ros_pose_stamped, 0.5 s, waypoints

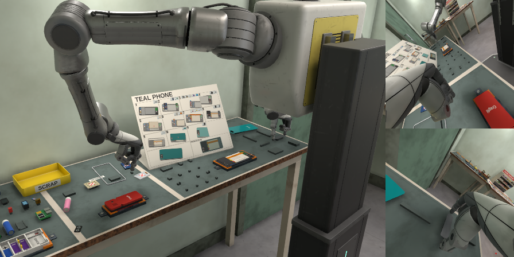R 430 -497 22, -1 -1 -100, -5 -100 1, 48, tips 11 6 134, 16 95 135, 7 47 80, -11 43 71. L 469 301 97, 0 0 -100, 3 100 0, 0, tips 22 -48 87, 19 -51 134, 7 -47 80, -11 -44 71. Base. Camera -518 901 697, 69 -62 -37, -66 -75 2
right_pose: {position: {x: 0.4299, y: -0.4965, z: 0.0225}, orientation: {x: 1.000, y: -0.025, z: -0.002, w: 0.007}}
right_gripper: {position: 0.0483}
right_thumb: {thumb_x: 0.0113, thumb_y: 0.0065, thumb_z: 0.1341}
right_index: {index_x: 0.0162, index_y: 0.0954, index_z: 0.1353}
right_middle: {middle_x: 0.0069, middle_y: 0.0466, middle_z: 0.0796}
right_ring: {ring_x: -0.0107, ring_y: 0.0434, ring_z: 0.0709}
left_pose: {position: {x: 0.4691, y: 0.3009, z: 0.0967}, orientation: {x: -0.017, y: -1.000, z: 0.002, w: 0.002}}
left_gripper: {position: 0.0000}
left_thumb: {thumb_x: 0.0225, thumb_y: -0.0475, thumb_z: 0.0867}
left_index: {index_x: 0.0190, index_y: -0.0505, index_z: 0.1342}
left_middle: {middle_x: 0.0071, middle_y: -0.0468, middle_z: 0.0801}
left_ring: {ring_x: -0.0110, ring_y: -0.0435, ring_z: 0.0714}
base: {forward: 0.0000, left: 0.0000, turn_left: 0.000}

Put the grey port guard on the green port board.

right_pose: {position: {x: 0.4298, y: -0.4971, z: 0.0178}, orientation: {x: 1.000, y: -0.025, z: -0.001, w: 0.008}}
right_thumb: {thumb_x: 0.0112, thumb_y: 0.0064, thumb_z: 0.1341}
right_index: {index_x: 0.0162, index_y: 0.0952, index_z: 0.1351}
right_middle: {middle_x: 0.0069, middle_y: 0.0466, middle_z: 0.0797}
right_ring: {ring_x: -0.0106, ring_y: 0.0433, ring_z: 0.0705}
left_pose: {position: {x: 0.4683, y: 0.3008, z: 0.0970}, orientation: {x: -0.017, y: -1.000, z: 0.003, w: 0.002}}
left_thumb: {thumb_x: 0.0227, thumb_y: -0.0478, thumb_z: 0.0873}
left_index: {index_x: 0.0188, index_y: -0.0514, index_z: 0.1351}
left_middle: {middle_x: 0.0071, middle_y: -0.0468, middle_z: 0.0800}
left_ring: {ring_x: -0.0111, ring_y: -0.0430, ring_z: 0.0715}
base: {forward: 0.0001, left: 0.0000, turn_left: 0.000}
